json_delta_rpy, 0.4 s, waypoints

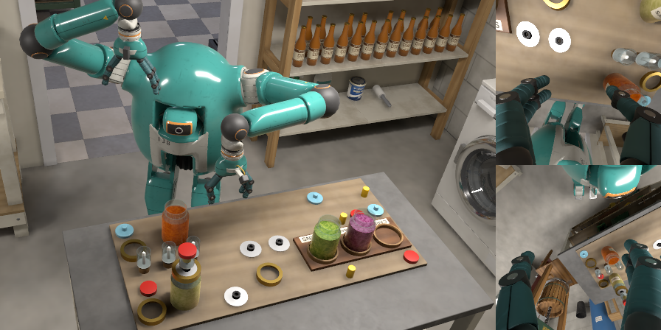R 282 -115 398, 0 0 -100, 0 100 0, 126, tips 0 -75 146, 12 74 147, -12 74 147. L 464 203 194, 0 1 -100, 53 -85 -1, 82, tips 0 50 145, 12 -49 147, -12 -49 147. Base. Camera 1642 264 1259, -78 -1 -63, -10 99 10

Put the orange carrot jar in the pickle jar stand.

{"right": {"position": {"x": -0.2, "y": 0.0, "z": 0.2}}, "left": {"position": {"x": 18.0, "y": -141.9, "z": -31.2}, "rotation": {"roll": -0.4, "pitch": -0.2, "yaw": -1.0}, "thumb": {"thumb_x": 0.0, "thumb_y": 0.5, "thumb_z": -0.2}, "index": {"index_x": 0.0, "index_y": -0.4, "index_z": -0.1}, "middle": {"middle_x": 0.0, "middle_y": -0.3, "middle_z": 0.0}}}
